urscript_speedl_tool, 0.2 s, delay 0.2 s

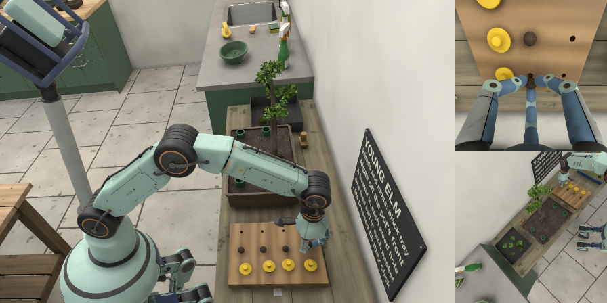R 146 842 468, 0 100 -1, 54 0 84, 15, tips 0 -16 146, 13 8 145, -13 8 146. Base. Camera 911, -8 68 73, 99 12 0

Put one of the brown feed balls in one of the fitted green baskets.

speedl(in_tool([0.115, 0.047, -0.107, 0.00, 0.00, 0.00]), a=5)
rq_move(254)
set_thumb([0.000, 0.000, 0.000])
set_index([0.000, 0.000, 0.000])
set_middle([0.000, 0.000, 0.000])
set_base([0.000, 0.000, 0.00])
